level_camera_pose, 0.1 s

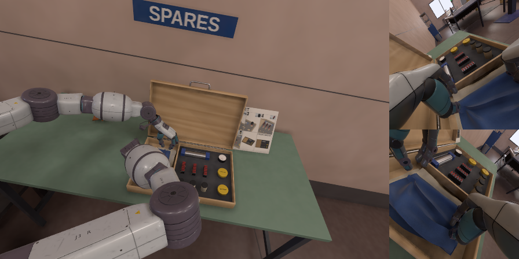R -129 894 556, -24 97 0, 97 24 2, 8, tips 21 43 153, 30 71 154, 6 71 154. L -57 835 750, 0 100 0, -99 0 13, 25, tips 21 -35 153, 29 -80 155, 6 -81 154. Base. Camera 928, 9 67 74, 99 -13 0
R468724389476597500597524502008t500500500i500500500m500500500 L486709438500600500401500513025t500500500i500500500m500500500 B500500500

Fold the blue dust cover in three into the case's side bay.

R468723389477597500597523502009i500501500m500501500
